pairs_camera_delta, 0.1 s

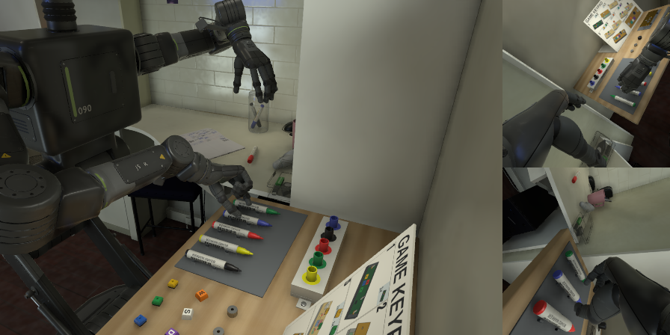R -21 95 853, 55 82 16, 45 -46 77, 22, tips 15 21 125, 15 72 126, 6 43 74, -10 40 66, -21 39 60. L -6 -199 947, -1 90 44, -60 -36 71, 96, tips 15 12 123, 21 -106 124, 4 -106 125, -13 -107 122, -28 -104 102. Base. Camera 513, 1 -89 -45

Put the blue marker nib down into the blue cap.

R: position x=-7 y=+2 z=+12 rotation rx=-2.7 ry=+0.0 rz=-3.8 grip=-1 thumb thumb_x=+0 thumb_y=+0 thumb_z=+0 index index_x=+1 index_y=+0 index_z=+0 middle middle_x=-1 middle_y=+0 middle_z=+0 ring ring_x=+0 ring_y=+0 ring_z=+0 little little_x=+0 little_y=+0 little_z=+0 | L: position x=+0 y=+0 z=+0 | base forward=+0 left=+0 turn_left=+0.0
